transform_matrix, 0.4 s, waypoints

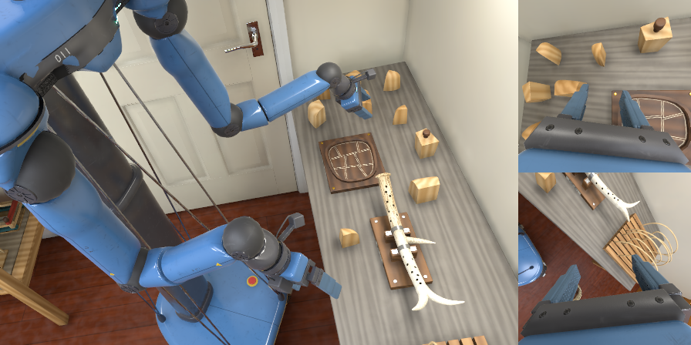R 482 -134 283, 50 10 -86, 86 -15 49, 94. L 462 556 142, 42 37 -83, 26 -92 -28, 57. Base. Camera 629 -474 1130, -33 55 -77, 93 33 -17
right matrix: 0.082 0.860 0.503 0.482 0.983 -0.152 0.100 -0.134 0.163 0.487 -0.858 0.283; gripper: 0.094
left matrix: 0.870 0.259 0.419 0.462 0.096 -0.923 0.373 0.556 0.483 -0.285 -0.828 0.142; gripper: 0.057
base: 0.000 0.000 0.000

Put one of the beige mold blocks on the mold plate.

right matrix: 0.082 0.859 0.505 0.481 0.983 -0.153 0.101 -0.135 0.164 0.488 -0.857 0.283
left matrix: 0.869 0.260 0.421 0.460 0.095 -0.923 0.374 0.555 0.485 -0.285 -0.827 0.144
base: 0.031 0.013 -0.061
